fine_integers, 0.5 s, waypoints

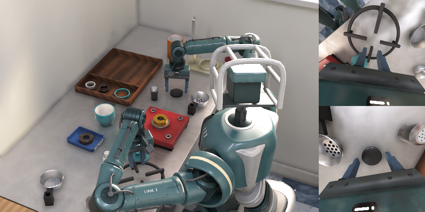R 441 -342 30, -1 2 -100, 92 39 0, 76. L 315 189 98, -1 -1 -100, 64 77 -1, 30. Base. Camera -286 1073 1202, 39 -68 -62, -87 -50 0
44112,-34184,2991,-17276,-26012,-190,7552,31504,18913,9822,-10606,-29546,141,2992,0,0,0

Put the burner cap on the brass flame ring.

44061,-34238,1426,-17285,-26015,-198,7552,31508,18918,9815,-10603,-29545,143,2992,-5,-3,0
